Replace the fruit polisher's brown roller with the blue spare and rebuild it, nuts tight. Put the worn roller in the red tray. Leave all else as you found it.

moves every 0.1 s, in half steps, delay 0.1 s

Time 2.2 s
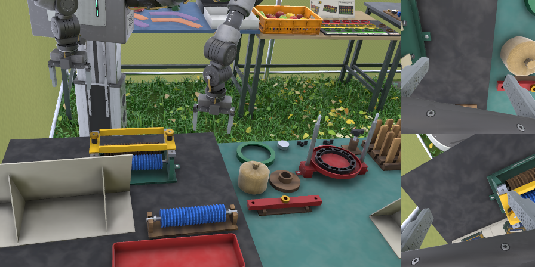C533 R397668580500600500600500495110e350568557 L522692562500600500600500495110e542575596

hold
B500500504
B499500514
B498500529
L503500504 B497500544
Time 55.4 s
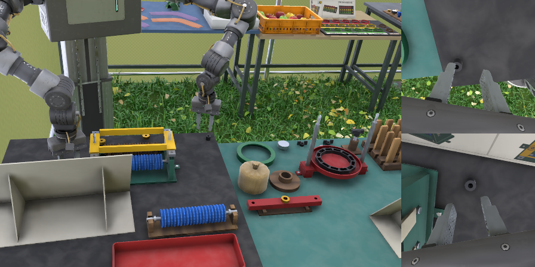C533 R404714532500600499416500445038e354608524 L514718606500600500400501508038e546611642

R486416557502536502500 L422456449500432502500e467484426
R484418559500536502497 L420458449500432500500e460486421
R486422559500536502500 L418458447502432500500e454492420
R487436550502532502500 L416460448500430500500e451496424
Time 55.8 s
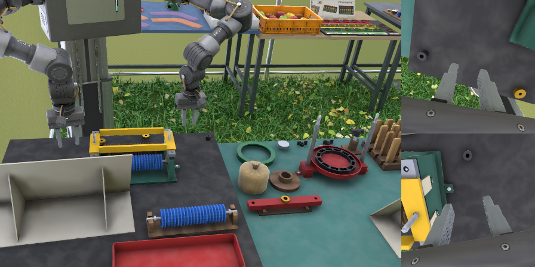C533 R401697543501600499405500468041e351598523 L498708596500600499408500462030e538609627

R489452538502524502500 L418464447500430500500e447490425
R493474523502514502500 L417466445500428500500e440476422
L417466445500428500500e432470421
R500500502 L415466444500428500500e429468425
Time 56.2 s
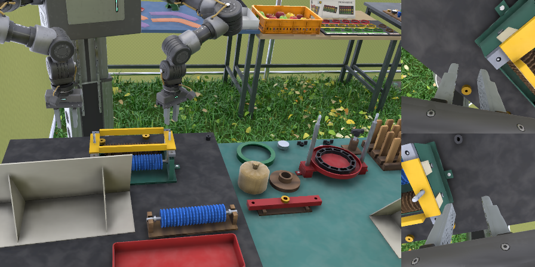C533 R399689550500600500402500482041e352593523 L481701586500600500437500422030e526605611

R500500500500500500500 L413468444500428502500e423468430
L415472444500426502500e422474436
L415478446500428500500e419486441
L420500451500432500500e415494446
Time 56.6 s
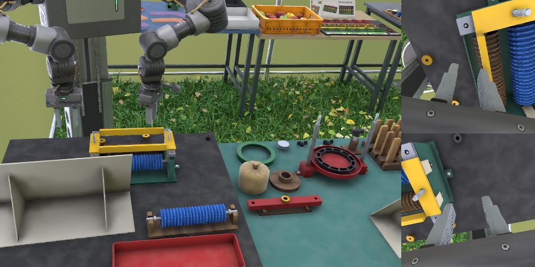C533 R400689550500600500402500482041e352593523 L465695576500600500477500403030e514600601

L431518455500440500500e425508458
L458538472500462500500e450526477
R500502500 L484548490e479538493
L502536500e496524501
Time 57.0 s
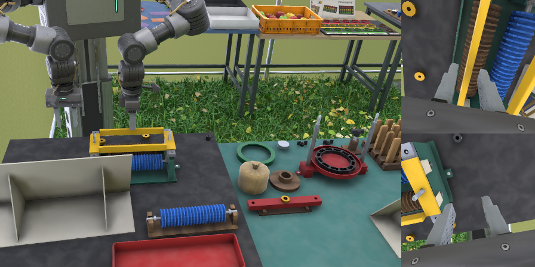C533 R399689550500600500402500482041e352594523 L451698567500600501517501401030e499602593

L502522502498500500470
hold
hold
hold
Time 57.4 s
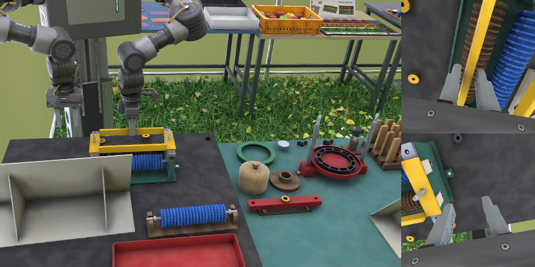C533 R400689550500600500402500482041e352593523 L451703567500600500518500402014e498606593

hold
hold
hold
hold
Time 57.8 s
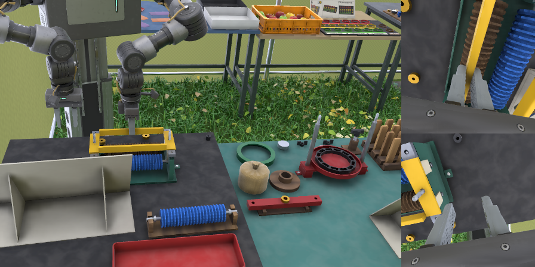C533 R400689550500600500402500482041e352593523 L451703567500600500518500402009e498606593

hold
L500474500
L500448500
L500428500
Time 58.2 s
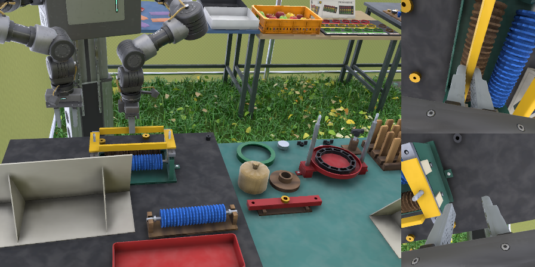C533 R399689549500600500402500482041e352593523 L451699567500600500518500402009e499603593

L506424501500504500500
L531428502500518500500e524428513
L563442503500536500500e542422526
L589462503500550500500e558434538
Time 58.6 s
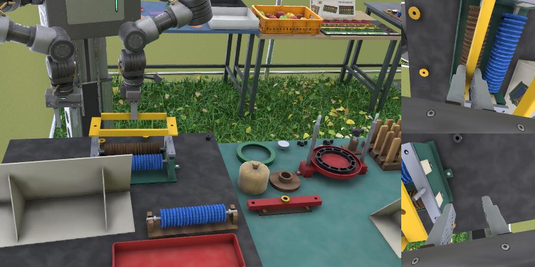C533 R399689550500600500402500482041e352593523 L455686567500600500510500400009e501593594

L604482505500556500500e569464547
L610494504500558500500e570486549
L610500504500560500500
L608504505498560498500
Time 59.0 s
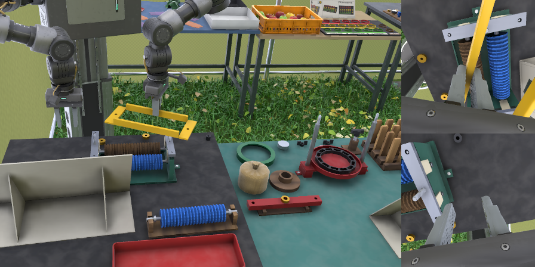C533 R400689550500600500402500482041e352593523 L476683568500600501470500405009e514585602

L606506505498560498500
L606512505498560498500
L606518505500560500500
L606528505500558500500e529502530
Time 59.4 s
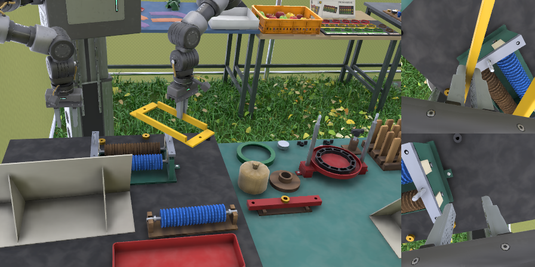C533 R399689550500600500402500482041e352593523 L500685568500600500429500430009e527584613

L599538502498556500500e528518528
L591552501498552498500e525540523
L581566504500546498500e523562519
L569578504500540500500e514570510
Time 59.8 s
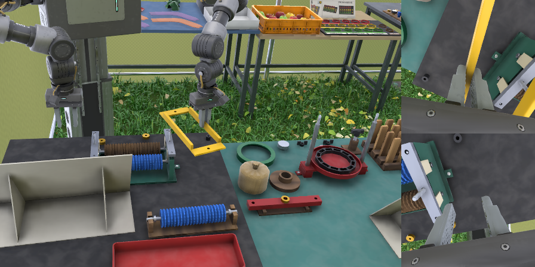C533 R400689550500600500402500482041e352593523 L517694568500600500410500457009e531588616

L559588504498534500500e507574509
L543594502498526500500e498580498
L531602502498518500500e489590495
L516604500498510500500e480592491
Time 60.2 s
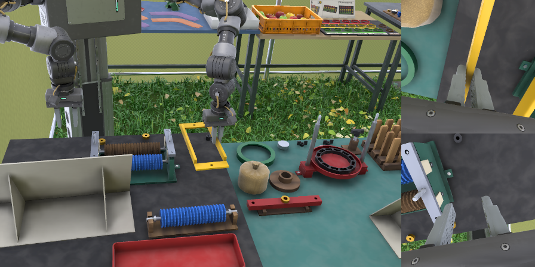C533 R400689550500600500402500482041e352593523 L529712568500600500402500478009e532602618

L508598501500506498500
L500576500
L498550500
L496530501
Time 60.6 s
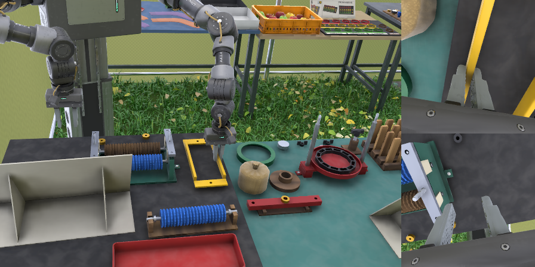C533 R400689550500600500402500482041e352593523 L531731568501600500402501482009e526620615

L496520503500500502521
L498508498
hold
hold
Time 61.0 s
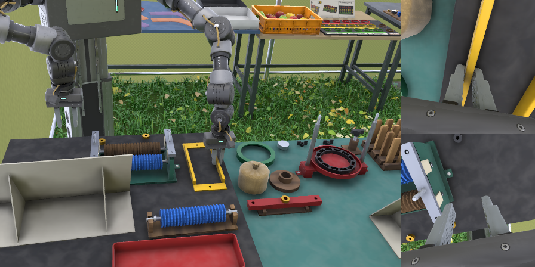C533 R400689550500600500402500482041e352593523 L531734568500600500402500482028e525623615

hold
hold
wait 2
R502492500 L500476500
R508484501 L498448500
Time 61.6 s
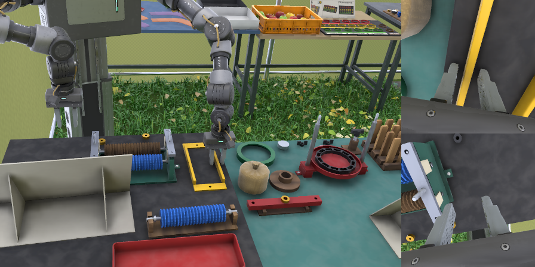C533 R400689550500600500402500482041e352594523 L530734568500600500402500482030e525623615

R520482501 L490418497
R531486502 L473406498500500500510
R538492501 L450406489
R544498498 L431416486
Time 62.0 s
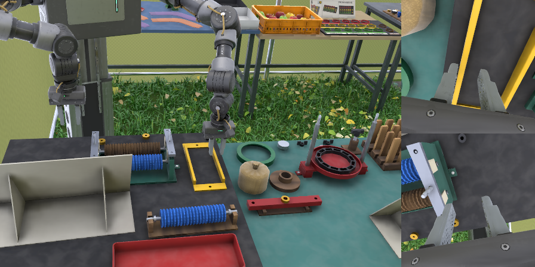C533 R403686550500600500402500482041e355591524 L528719568500600500402500482030e530612617

R546506497 L419424481
R544510498 L413428482e482450474
R542516498 L413428482500502500500
R540522498 L413428482
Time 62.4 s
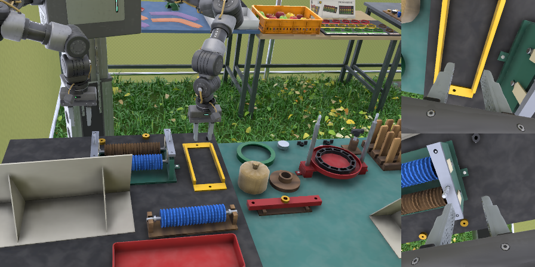C533 R413687549500600500402500482041e365593525 L510701565500600500402500482040e528598613

R533532501 L413428482
R526538500 L415436482
R518542499 L421476483
R512544498 L434528487
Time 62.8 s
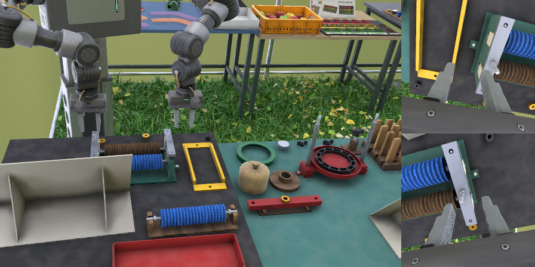C533 R420694549500600500402500482041e371599527 L493688561500600499402500482040e521592607

R508544499 L458574492
R506542499 L483592496
R504538501e509522505 L498578500
R502532502 L500548502
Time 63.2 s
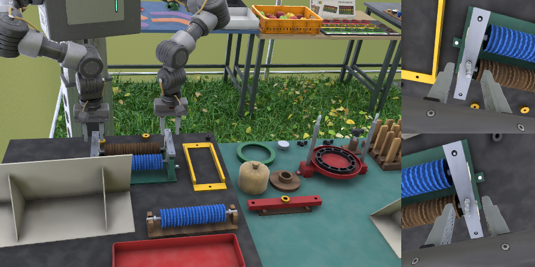C533 R421703548500600500402500482041e373605527 L485702560500600500402500482040e516603603

R500522502 L500524500
R498512500 L498512500
R498504498
L500502500
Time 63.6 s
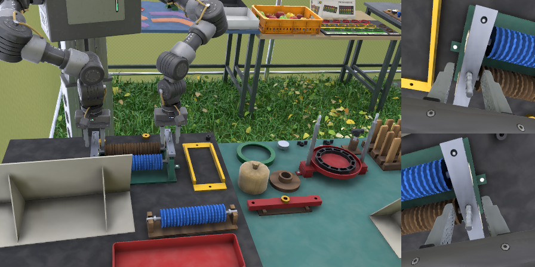C533 R421707549500600500402500482041e373607528 L485707560500600500402500483040e515606603

hold
R500500502500500500460 L502500502500500500460
hold
hold
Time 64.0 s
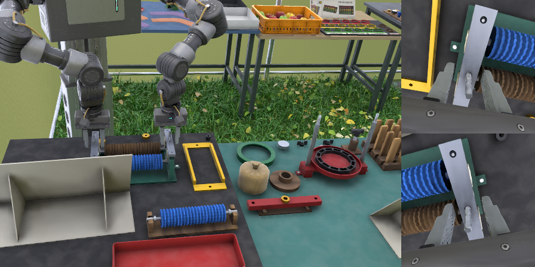C533 R421707549500600500402500482041e373607528 L485707560500600500402500483040e516606603

hold
hold
hold
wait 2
R500470500 L500470500
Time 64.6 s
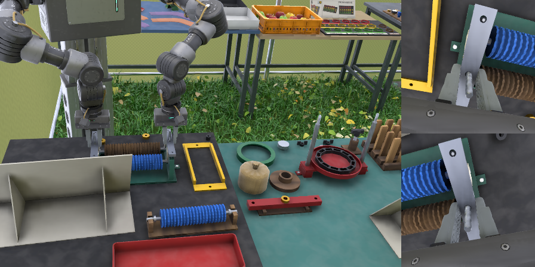C533 R421707549500600500402500482023e373607528 L485707560500600500402500483023e516606603

R500440500 L500440500
R502414500 L500416500e511434505
R496416503 L499414506500504500500
R476448518 L492436531500528500500
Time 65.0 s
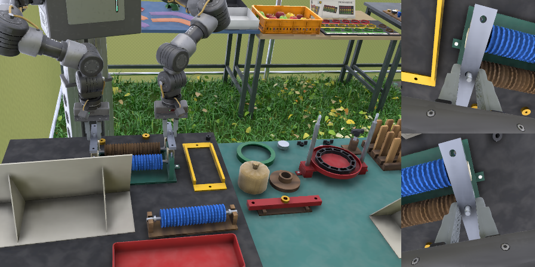C533 R421697549500600500402500482023e372600527 L485697560500600499402500482023e517599603

R453490535 L488470558502554500500
R440524545e475518494 L485514579502570500500
R438542545e477534495 L484544587502576500500
R440554543e479544497 L483562589500578502500
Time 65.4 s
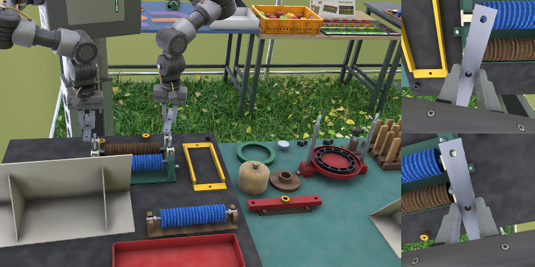C533 R412694556500600500402500482023e366599525 L483692572501600500402501521023e523592608

R445562540 L486568585500576502500
R455568535 L487572581500572500500
R460576530 L487576577500570500500
R467582523 L486582569500562500500
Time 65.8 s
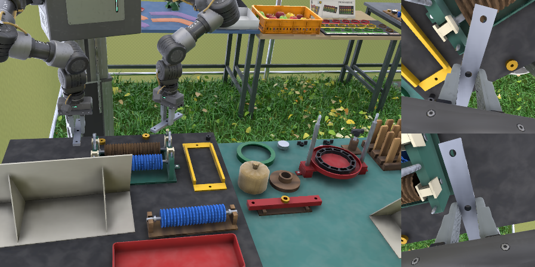C533 R403705563500600500402500482023e364608526 L481704588500600500422500563023e526599610

R476586518 L489586560500554500500e505586521
R485588510 L493594548500542500500e499594524
R493586507 L497596533500528500500e498594529
R496568503 L498576516500514500500e498580529
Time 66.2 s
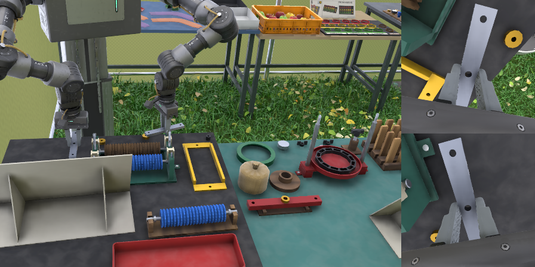C533 R398722567500600500402500482023e360623528 L479722600500600500452500588023e527615614

R498546500 L499548506
R500526500 L500528500
R498518500500500500517 L498520500500500500517
R500510502
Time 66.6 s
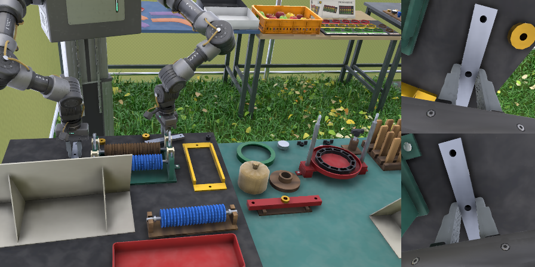C533 R397734567500600500402500482023e359631531 L479734602500600500458500591023e526627618

hold
hold
hold
L500500500
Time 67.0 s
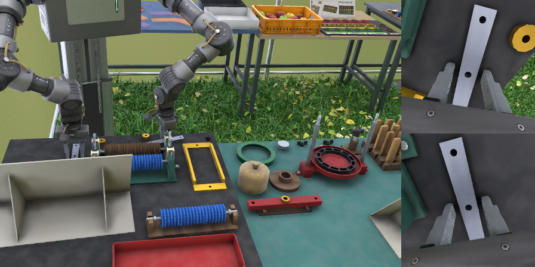C533 R397735567500600500402500482040e359632531 L479735602500600500458500591040e526628618

hold
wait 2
R500484500 L500484500
R500464500 L500464498500498500500
R502438498e508454485 L501434490500490500500
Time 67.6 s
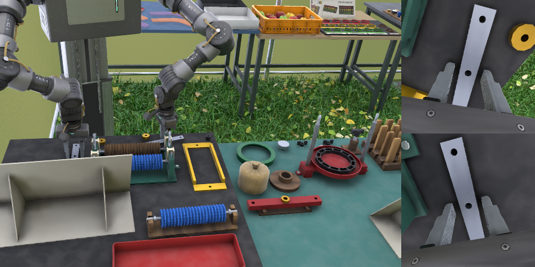C533 R397733567500600500402500482040e359632531 L479733602500600500457500591040e526628618

R504420497e514438482 L503414479500476500500
R513410494e520428483 L508408460500454500500
R521410493e522426485 L512420444500434500500
R536414487500500500500 L514434429500418500500
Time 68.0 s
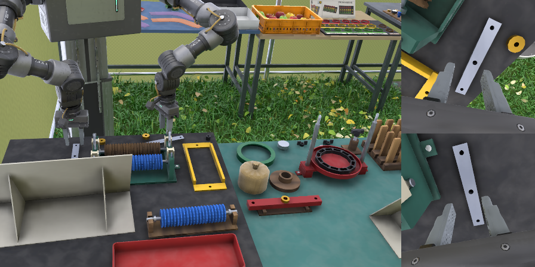C533 R400714566500600500402500482040e362616527 L480715594500600499433500574040e528614615

R548424483 L513450425500412500500
R565438476 L513460421502408500500
R573460471 L513468421500410500500
R571496472 L513482425500412500500
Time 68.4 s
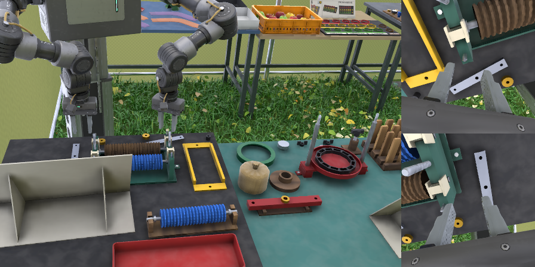C533 R412701561500600500402500482040e370605527 L482706579500600500402500520040e525609611

R559530477 L511502434500422500500
R534552487 L506526459500450500500
R511552494 L502542484
R498538500 L502536498
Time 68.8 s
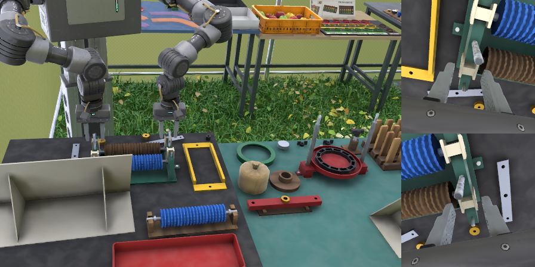C533 R420708558500600500402500482040e375609529 L484708569499600500402499482040e522612609

R498520502498500498460 L500520502500500498460
hold
R500502502500500500500
R500500500
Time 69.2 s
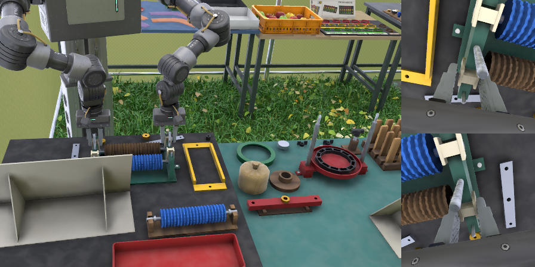C533 R420712558500600500402500482024e375613529 L484712570500600500402500482026e521615608

hold
hold
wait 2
R500478500 L500478500
R500456500 L500456500e508464499
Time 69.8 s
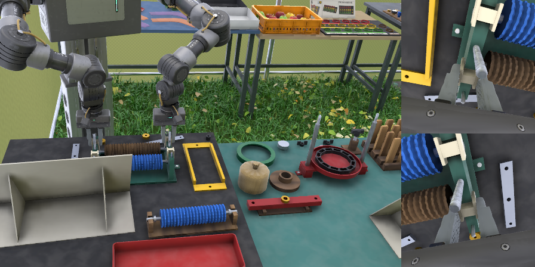C533 R420712558500600500402500482024e375613529 L484712570500600500402500482024e521615608

R500438500 L500438500
R498432502e501444494 L503434504
R492434513e501446496 L514442524e529454520
R486446528e504458497 L528460551e542452536
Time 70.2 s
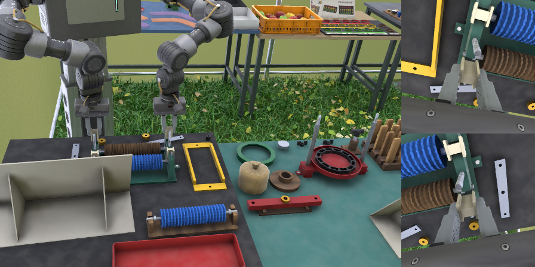C533 R419698559501600500402501482024e374602528 L485699571501600500402500482024e524605610

R477474548 L539490573e550474549
R470502561 L542516581e551498557
R469526565 L543536585e552518565
R472542557 L544542579e546528566
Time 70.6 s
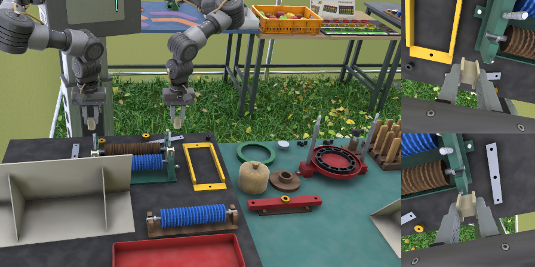C533 R414697570500600500402500482024e377603529 L493700587500600500402500482024e535603620

R476556546 L541546577e545536572
R481566535 L541550577e541538575
R488570526 L539554575
R491576520 L537558571
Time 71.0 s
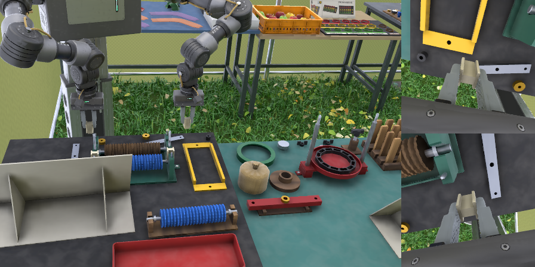C533 R410709578500600500402500482024e380615532 L502711602500600500402500482024e543611635

R494576511 L531568558
R495574505 L525574545
R498560500 L514564524
R500544500 L505546507
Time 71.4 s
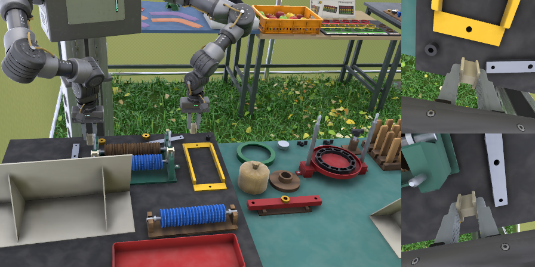C533 R409723579500600500402500482024e378625534 L507723611500600500402500482024e545618643

R500528500 L500530500
R498520500500500500516 L498518500498500500516
L498508500
hold
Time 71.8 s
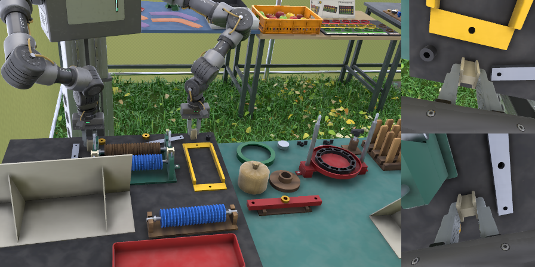C533 R409729579500600500402500482028e377631535 L507729611500600500402500482025e545623644

R500500500 L500500500
hold
R500500500 L500500500
hold
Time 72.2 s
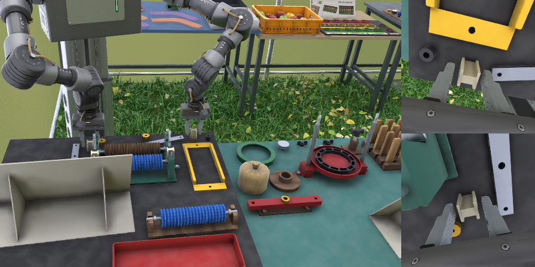C533 R409729579500600500402500482040e377631535 L507729611500600499402500482040e545623645

hold
hold
hold
hold
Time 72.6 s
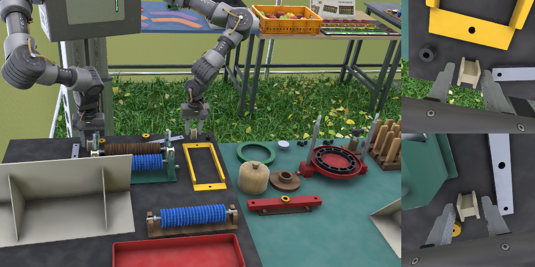C533 R409729579500600500402500482040e377631535 L507729611500600499402500482040e545623645

hold
hold
R500474500 L500474500
R502446500500502500500e512458488 L500444500
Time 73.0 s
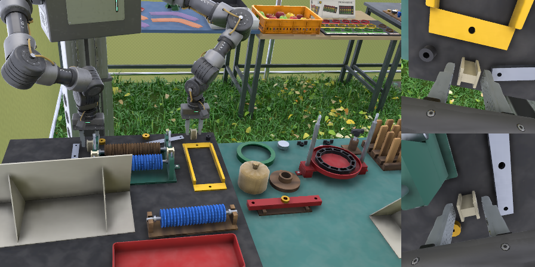C533 R409727579500600500402500482040e377630535 L507728611500600500402500482040e545622645

R519428493500520500500e523442489 L500416498
R537430489500540500524e527442492 L500406500
R558440482500562500500 L500414498502502500500
R571454476500574500500 L500436500
